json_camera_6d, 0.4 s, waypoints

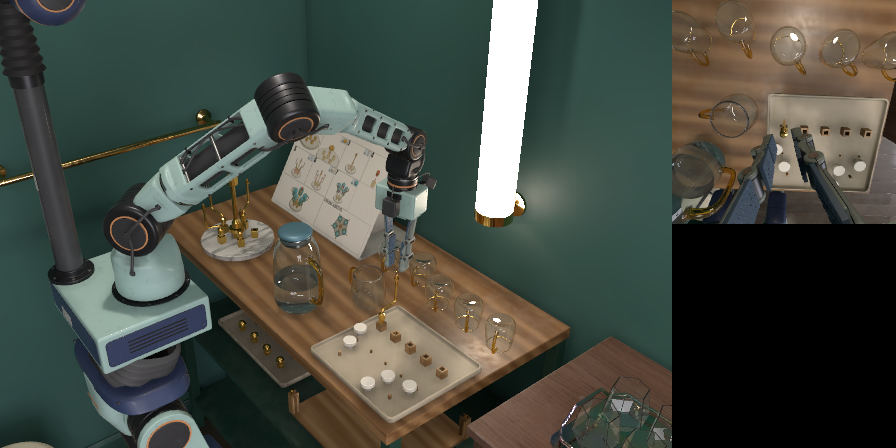R 135 77 1672, -2 88 48, 81 30 -51, 24. Base. Camera 1894, -2 -86 -51
{"arm": {"position": [0.135, 0.077, 1.672], "rotation": [0.586, -0.382, 0.714, 0.810, 0.297, -0.506], "gripper": 0.024}, "base": [0.000, 0.000, 0.000]}

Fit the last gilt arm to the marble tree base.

{"arm": {"position": [0.136, 0.117, 1.694], "rotation": [0.614, -0.374, 0.695, 0.789, 0.318, -0.526], "gripper": 0.024}, "base": [0.000, 0.000, 0.000]}
